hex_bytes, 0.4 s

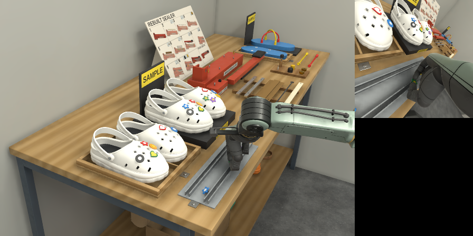R 176 647 928, 0 100 0, -1 0 100, 5, tips 23 37 128, 24 69 130, 8 53 80, -14 50 72. Base. Camera 644, 1 47 88, 100 -2 0

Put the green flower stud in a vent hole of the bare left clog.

7FF801846800800800FD4800800800800800800800800800800800800800800800
